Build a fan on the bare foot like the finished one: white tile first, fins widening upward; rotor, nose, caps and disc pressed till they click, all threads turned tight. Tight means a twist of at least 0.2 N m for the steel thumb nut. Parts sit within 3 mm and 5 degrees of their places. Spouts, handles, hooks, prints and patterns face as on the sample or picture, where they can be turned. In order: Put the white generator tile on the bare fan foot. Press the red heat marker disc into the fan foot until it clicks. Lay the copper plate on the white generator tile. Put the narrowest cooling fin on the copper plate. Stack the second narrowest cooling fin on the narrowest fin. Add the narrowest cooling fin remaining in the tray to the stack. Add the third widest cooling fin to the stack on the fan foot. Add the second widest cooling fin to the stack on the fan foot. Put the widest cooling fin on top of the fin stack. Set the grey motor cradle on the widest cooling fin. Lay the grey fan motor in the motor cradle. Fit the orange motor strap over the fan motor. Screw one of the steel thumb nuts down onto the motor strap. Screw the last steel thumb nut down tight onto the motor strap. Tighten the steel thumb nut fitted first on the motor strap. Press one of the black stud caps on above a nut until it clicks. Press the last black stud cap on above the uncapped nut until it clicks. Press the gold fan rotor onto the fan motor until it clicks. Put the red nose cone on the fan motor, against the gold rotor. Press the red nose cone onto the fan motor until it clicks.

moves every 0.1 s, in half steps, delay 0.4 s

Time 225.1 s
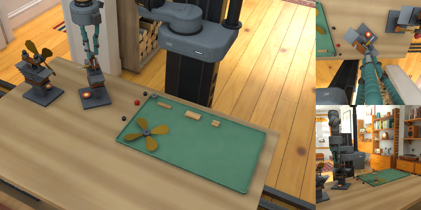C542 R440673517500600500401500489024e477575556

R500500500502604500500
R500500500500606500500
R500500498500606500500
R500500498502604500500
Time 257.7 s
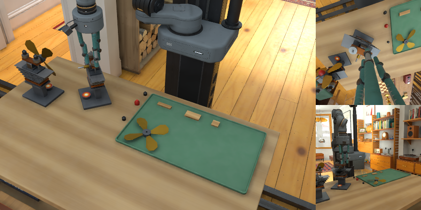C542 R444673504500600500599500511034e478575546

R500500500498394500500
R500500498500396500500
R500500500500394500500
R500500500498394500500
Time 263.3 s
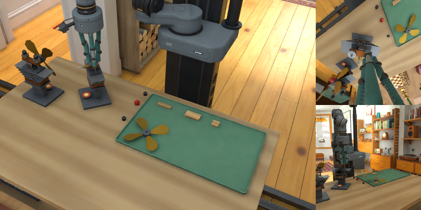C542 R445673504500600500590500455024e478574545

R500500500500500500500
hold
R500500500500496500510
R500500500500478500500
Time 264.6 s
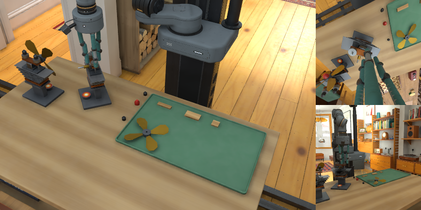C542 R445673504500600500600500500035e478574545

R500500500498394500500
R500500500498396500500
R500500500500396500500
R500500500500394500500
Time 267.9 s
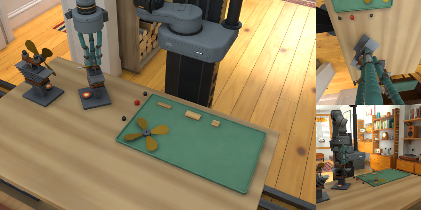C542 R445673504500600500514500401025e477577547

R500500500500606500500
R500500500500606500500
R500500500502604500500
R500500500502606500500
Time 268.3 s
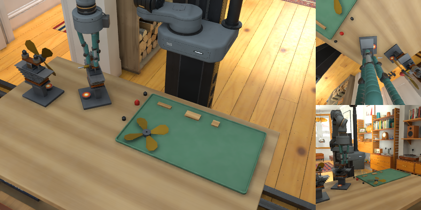C542 R444673504500600500442500419024e477577548

R498500500502606500500e498504502
R498500500500606500500
R498500500500606500500
R498500500502606500500
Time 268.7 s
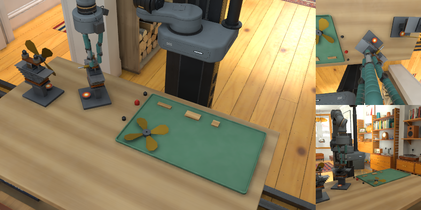C542 R445673504500600500400500496024e477576547

R498500500502606500500
R498500500500606500500
R498500500502606502500
R498500500502604502500
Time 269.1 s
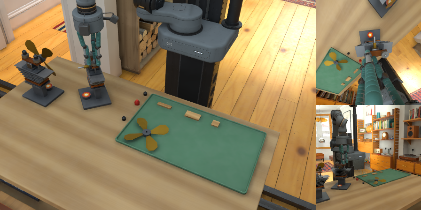C542 R445673504501600500428500570024e477576547

R498500500502604500500
R498500502502606500500
R498500502502606500500e500502502
R498500502502606502500
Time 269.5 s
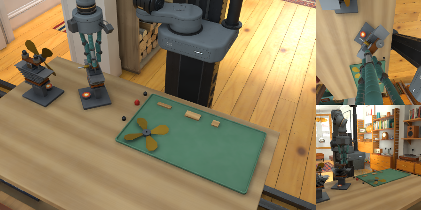C542 R445673504501600500491500600024e477576546

R498500502502606502500
R498500502502606500500
R498500502502606500500
R498500502502606500500
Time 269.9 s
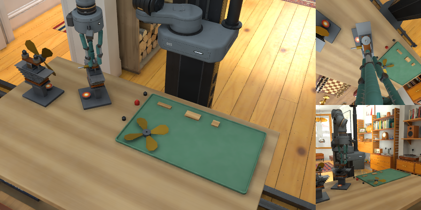C542 R445673504501600500572500569024e477575546

R498500502502606500500
R498500502502606500500e498500498
R500500502504600501500
R500500502502562500500
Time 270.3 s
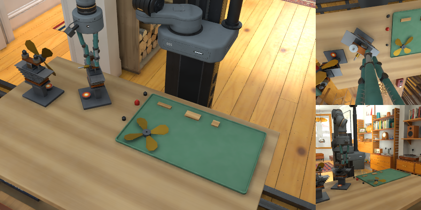C542 R445673504500600499600500505024e478575546

R500500502502522498500
hold
R500500502500500500500
hold
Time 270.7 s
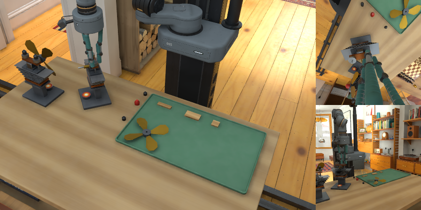C542 R445673504500600500574500433024e478574545

hold
R500500502500478500510
R500500502500454500500
R500500500500428500500
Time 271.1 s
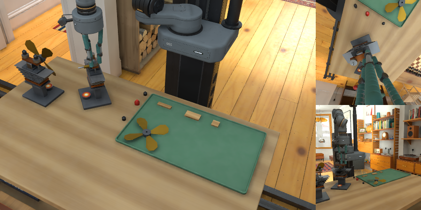C542 R445673504500600500568500426024e478574545

R500500498500408500500
R500500498498400500500
R500500500498400500500
R500500502498400500500
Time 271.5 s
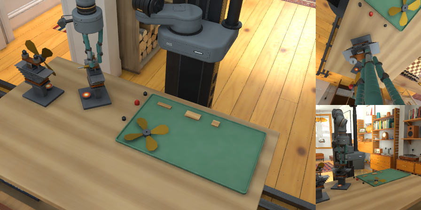C542 R444673504500600500579500439031e478574545

R500500500500398500500
R500500498500398500500
R500500500498400500500e495506507
R500500502498400498500
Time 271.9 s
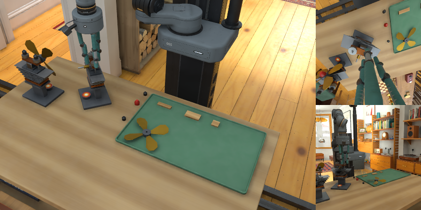C542 R444673504500600500600500507034e478575545

R500500502498400498500
R500500498498400500500
R500500498500398500500
R502500502500398500500
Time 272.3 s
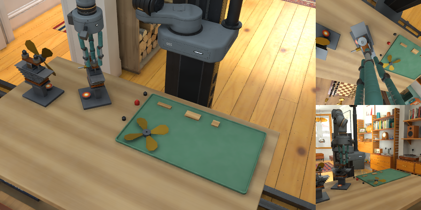C542 R444673504500600500566500575034e477575546

R500500500498398500500
R500500500498400500500
R500500500500400500500
R500500500500400500500
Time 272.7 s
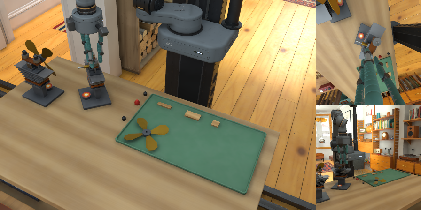C542 R444673504500600500496500600034e477576546

R500500500498400498500
R500500500498400498500
R500500500500400500500e499506506
R500500500500400500500
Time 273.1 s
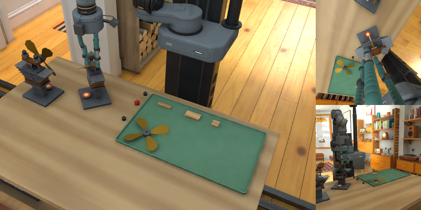C542 R445673504500600500421500561034e477576547

R500500502498398500500
R500500500498398500500
R500500500500400500500
R500500500500400500500
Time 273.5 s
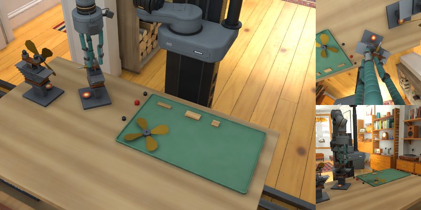C542 R444673504500600500400500499034e477577547

R500500500498406500500
R500500500500442500500
R500500500500480500500
hold
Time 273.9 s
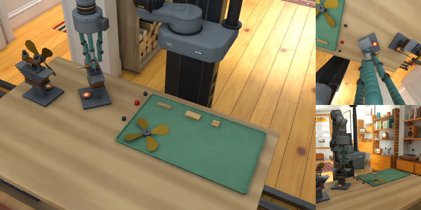C542 R445673504500600500436500423034e477577547

hold
R500500502500520500484
R500500500500542500500
R500500500502564500500
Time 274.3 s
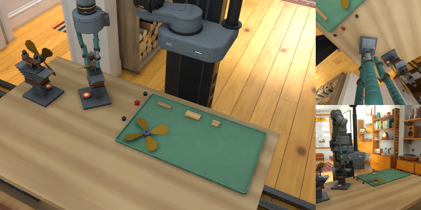C542 R445673504500600500468500405035e477577547

R498500500502582500500
R500500502502590500500
R500500502500590500500e499504504
R500500502500590500500
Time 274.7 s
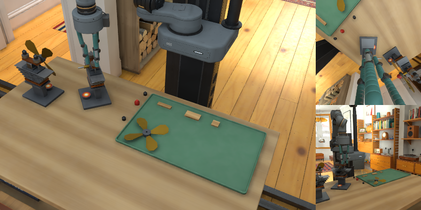C542 R445673504501600500454500411027e477577548

R500500502502590500500
R500500502502592500500
R500500502502588500500
R500500502502566500500
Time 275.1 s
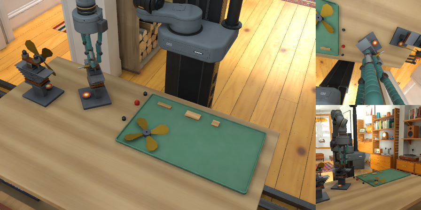C542 R445673504500600500406500465024e477577547

R500500502502542500500
R500500500502532500500
R500500500502532500500
R500500500500530500500
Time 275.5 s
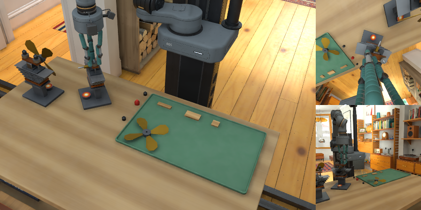C542 R445673504500600500403500524024e477576547

R500500500500532500500
R500500500500540500500
R500500500500548500500
R500500500502552500500
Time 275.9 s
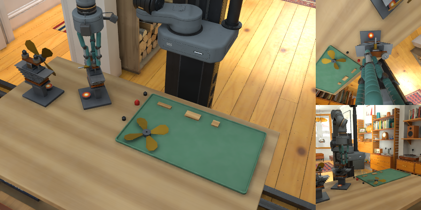C542 R445673504500600500415500553024e477576547

R500500500502552500500
R500500500500552500500e497504504
R500500500500554500500
R500500500500554500500
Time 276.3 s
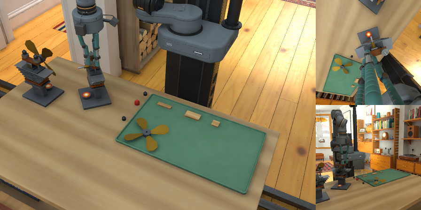C542 R445673504500600500432500573024e477576547

R500500500500552500500
R500500500500552500500
R500500500502552500500
R500500500502554500500
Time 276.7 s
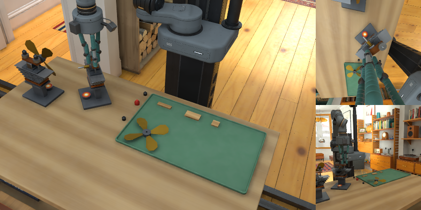C542 R445673504500600500471500596024e477576547

R500500500500554500500
R498500500500554500500
R498500500500554500500
R498500500500552500500
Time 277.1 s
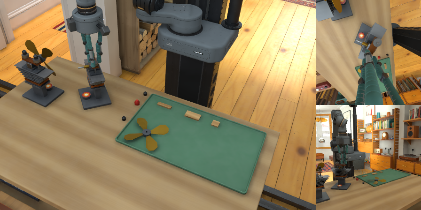C542 R445673504500600500510500600024e477576546

R498500500500552500500
R498500500502554500500
R498500500502554500500
R498500500500552500500
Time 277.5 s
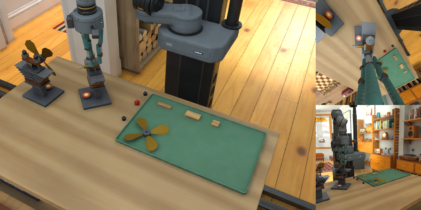C542 R445673504500600500544500590024e478576546

R498500500500548500500e497502504
R498500500500530500500
R498500500500512500500
hold
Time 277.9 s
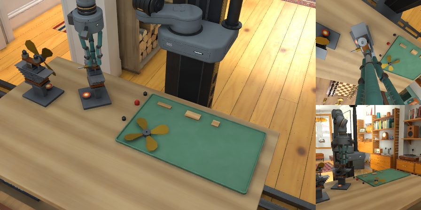C542 R445673504500600500575500566024e478575546

hold
R498500500500522500500
R498500500500544500500
R498500500500554500500
